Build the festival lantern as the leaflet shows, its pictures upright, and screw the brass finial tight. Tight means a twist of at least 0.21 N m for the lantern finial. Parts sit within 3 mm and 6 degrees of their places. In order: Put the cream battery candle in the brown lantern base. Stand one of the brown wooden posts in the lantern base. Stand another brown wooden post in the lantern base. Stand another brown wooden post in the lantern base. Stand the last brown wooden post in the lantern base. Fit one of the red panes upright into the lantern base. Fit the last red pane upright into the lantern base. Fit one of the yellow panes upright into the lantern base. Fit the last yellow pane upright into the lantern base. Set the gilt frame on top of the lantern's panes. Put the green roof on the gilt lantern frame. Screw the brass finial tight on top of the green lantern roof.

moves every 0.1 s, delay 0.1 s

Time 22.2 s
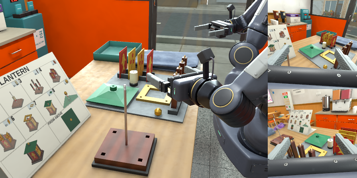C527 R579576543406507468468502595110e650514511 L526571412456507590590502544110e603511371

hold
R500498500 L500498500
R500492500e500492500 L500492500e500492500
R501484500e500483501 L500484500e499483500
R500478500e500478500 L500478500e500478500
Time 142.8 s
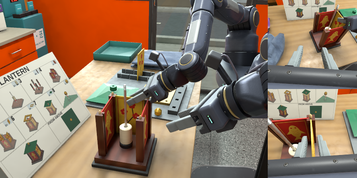C527 R499606434421558519523500597024e567533488 L525583369436561547559500581045e630582360

R526481505 L497502532500505501500
R525481514500499499500 L496503545500508501500
R521483528500499498500 L496503551500510500500e487509501
R518484539499499497500 L496504554500510500500
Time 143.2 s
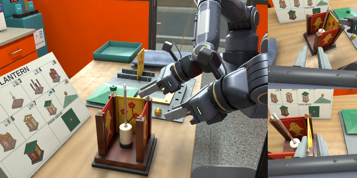C527 R509598436421558518522500598024e570524491 L524584381440561551565500576025e628584360

R516485547499498497500 L496504556500510500500
R516485550500498497500 L496504555500510501500
R516485551500498497500 L495504554501511501500e476508502
R516486549500498497500 L496504553501511500500e473507503
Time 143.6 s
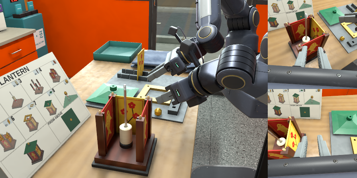C527 R516592454422561515519500598024e571508508 L521586404448561560576500565025e621586361

R515486550500498497500 L496504553500510500500e472505503
R516486550499498497500 L496504554500510500500
R516486551499498497500 L496504555501510501500
R516485551500498497500 L496504555501510501500
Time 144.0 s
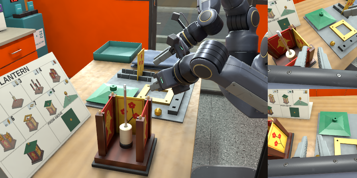C527 R522586475424564512515500599024e575496527 L519589427458561568585500553025e608588362

R516486550500498497500 L496504553500510500500e462504511
R516485551500498497500 L496504554500510500500
R516485551500498497500 L496505555500510500500
R516485551500498497500 L497505554501510501500
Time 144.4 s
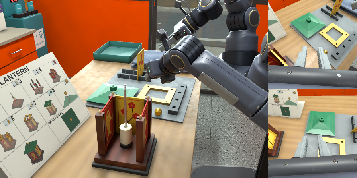C527 R529580497427567509512500599024e587488548 L516591450469560574592500539025e592589366

R516486550500498497500 L496504553501510501500e459503523
R517486551500498497500 L496504554500511500500e458503526
R517487550 L496504553500510500500e459500528
R517488550500499499500 L496504553501510501500e462500530
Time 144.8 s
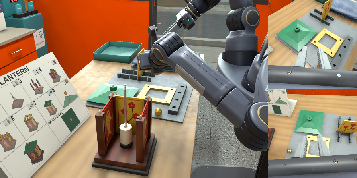C527 R536574519429571506508500600024e611483566 L514593474481560578597500524025e574589375

R517488550500498499500 L496505554501510501500e463501534
R517488549500498500500 L496504552500509500500e466500536
R518489550501498500500 L496504552500510500500e467500540
R518489549501498500500 L496504551501510500500
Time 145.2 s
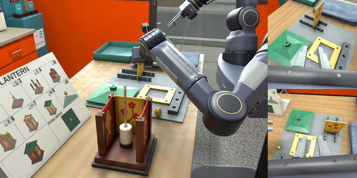C527 R542569540430571504506500600024e641486573 L512595497493559581600500509025e558589390

R517489549501498500500 L496505553501510500500
R515490544501498500500 L496505552500510501500
R512493533501498500500 L496504552500510501500e478498550
R508496520 L496504551501510500500
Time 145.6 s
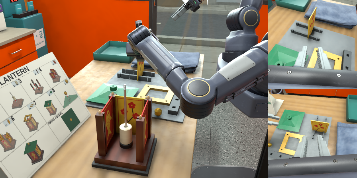C527 R549564561429571502503500600024e662495576 L510598520506559581600500493025e545588409

R504498509 L496504551501509500500
R502499502500500500500 L496504550501509500500
L497504548501509500500
L497503543501508501500
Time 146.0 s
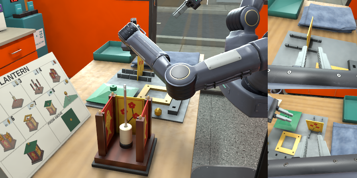C527 R551563566429571501502500600024e667499578 L508600543518558579598499478025e538586432

R501499499 L497502533501506501500
L498501520500504500500
L499500508
hold
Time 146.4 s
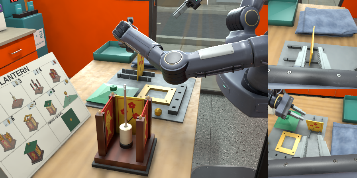C527 R551564567429571501502500600024e667499578 L506602558526558577595500468025e537582450

hold
hold
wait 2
R501499498 L501498498
R501499497
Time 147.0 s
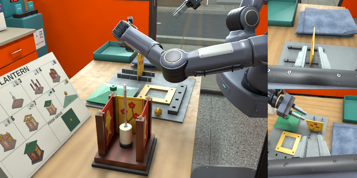C527 R551563566429571501502500600024e667499578 L506602558526558577595500468025e537582451

L500499498
hold
L501499499
hold
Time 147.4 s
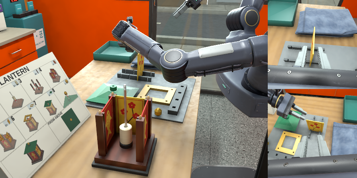C527 R551563566429571501502500600024e666499578 L506602558526558577595500468025e537582451

L502500501
L503503504
L505507509
L507511515
L509513519501501501500
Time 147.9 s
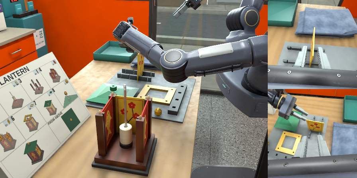C527 R551563566429571501502500600024e666499578 L507603560526558577595500468025e538583452

L509513519
L507513517500500500500
L506511515
L505508511
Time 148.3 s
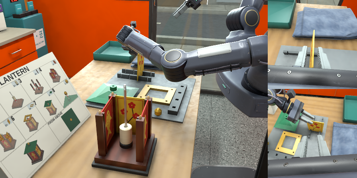C527 R551563566429571501502500600024e666499578 L510609569527557578595500467025e539585459

L504504506
L503502503
hold
hold
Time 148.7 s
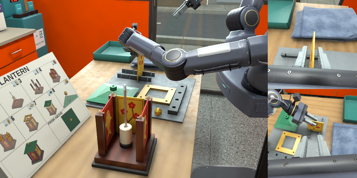C527 R551563566429571501502500600024e666499578 L512612572527557578595500468025e540585462

L500498499500500500476
hold
hold
hold
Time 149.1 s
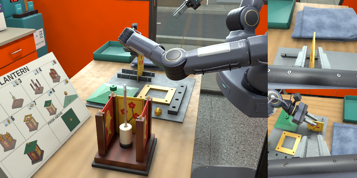C527 R551563566429571501502500600024e666499578 L511612573527557577595500467019e540585463

hold
hold
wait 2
L501494499
L501488499
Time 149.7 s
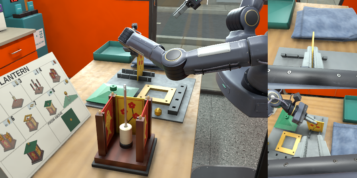C527 R551563566429571501502500600024e666499578 L511612572527557577595500468003e540585463

L501479499
L501471497
L500468487500496500500e495493483
L498468474500492500500e492495467
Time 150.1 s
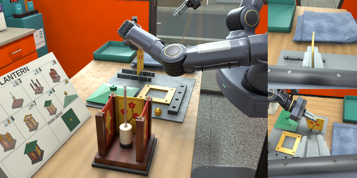C527 R551563566429571501502500600024e666499578 L511602572526558578595500468003e539581462

L495472461501489500500e492498453
L494478454501487500500e495499447
L494480450500486500500e499497443
R501499499 L495481451500487500500e502495449
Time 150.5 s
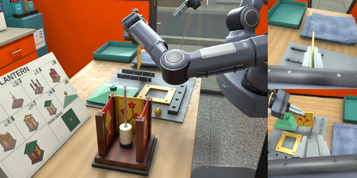C527 R551563566429571501502500600024e666499578 L509592555511557581599500486003e536580443

L494481450500486500500e505493450
L493481449500485500500e508491451
L494481450500486500500e511490453
L494480449500486500500e514490454
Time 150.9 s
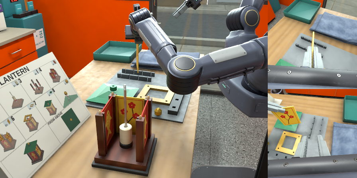C527 R551563566429571501502500600024e666499578 L506584533493557582600501508003e539577420

L494480450500486500500
L493480449500486500500
L494481450500486500500
L494481449500485500500e522488463
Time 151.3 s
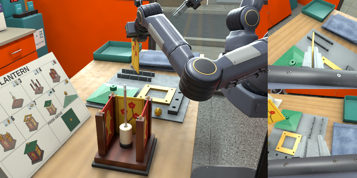C527 R551563566429571501502500600024e666499578 L503576512477557579596500528003e546572401

L494481449500485500500e523488467
L494480449500486500500e524489469
L494481450500486500500e526488470
L494482449500486500500e526488473
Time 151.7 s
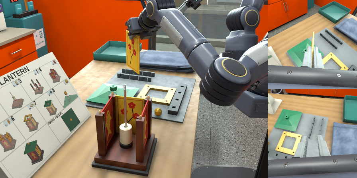C527 R551564566429571501502500600024e666499578 L500568490460557572587500549003e556566386

L494480449500486500500e527488475
L495481450500486500500e527487478
L495481449500485500500e527488480
L495481449500485500500e527488482
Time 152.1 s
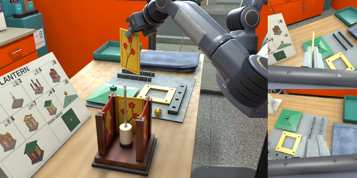C527 R551563566429571501502500600024e666499578 L497559467446557561575500566003e568561375

L495481449500485500500e526489484
L495481449500486500500
L495480448499486500500
L495481449499486500500
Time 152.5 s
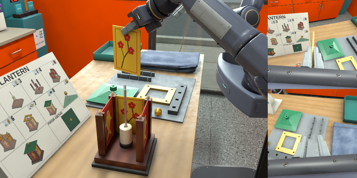C527 R551563566429571501502500600024e666499578 L495551445434557548559500581003e580556367

L495480448500485500500e521489492
L496481449500485500500e518491494
L495482449500485500500
L496484452500486500500
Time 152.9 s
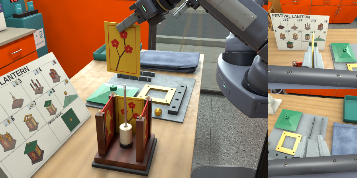C527 R551563566429571501502500600024e666499578 L492543422425558533540500592003e589552364

L497492459500488501500
L498502469500491501500
L499515481500494500500
L500524491
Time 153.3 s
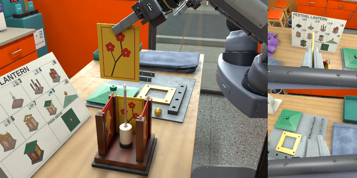C527 R551563566429571501502500600024e666499578 L491542406420557521525500597003e595549362

L500531497499499500500e505519496
L501533500e505523496
L501533501
L501530501
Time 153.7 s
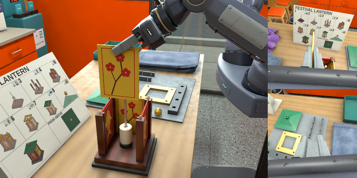C527 R551563566429571501502500600024e666499578 L491556404420557519523500597003e598556360

L501522501
L501514500
L501505501
hold
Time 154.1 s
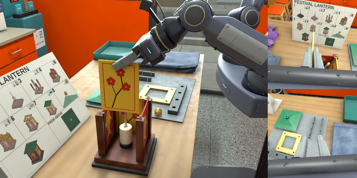C527 R551563566429571501502500600024e666499578 L491564404420557519523500597003e600562359

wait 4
L501499502
hold
hold
hold
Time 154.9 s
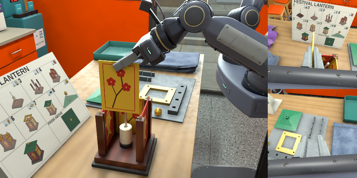C527 R551563566429571501502500600024e666499578 L491565405420557519523500597003e600562359

L501502501
L500505501
L500507501
L500508501
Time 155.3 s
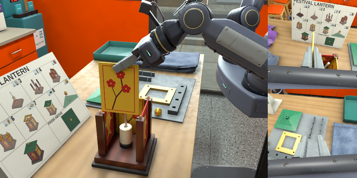C527 R551563566429571501502500600024e666499578 L490566405420557519523500597003e600563359

L501508501
L501507501
L501505501
L501503500
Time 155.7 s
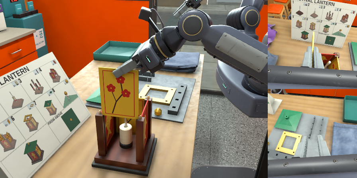C527 R551563566429571501502500600024e666499578 L490570405420557519523500597003e601565359

hold
hold
hold
L500503501e500505500
Re500501501 L500508501e500510500
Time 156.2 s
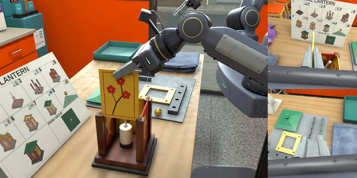C527 R551563566429571501502500600024e666499578 L490570405420557519523500597003e601565359

L501516501
L501523500
L501527500
L501529500
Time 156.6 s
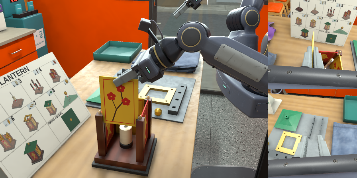C527 R551563566429571501502500600024e666499578 L490577405420557519523500597003e602570359

L501530501e505522502
L501531501
L501531501
L501530500
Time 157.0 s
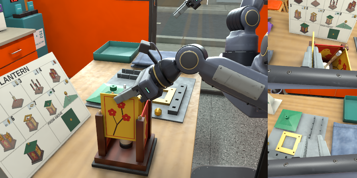C527 R551563566429571501502500600024e666499578 L490591405420557519523500597003e604579360

L501527500e505519504
L501524500
L501517500
L501512500
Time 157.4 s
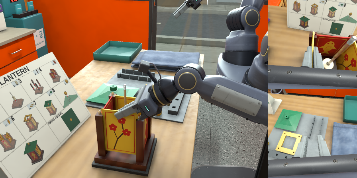C527 R551563566429571501502500600024e666499578 L490603405420557519523500597003e606586362

L501506500
L501504501500500500521
hold
hold
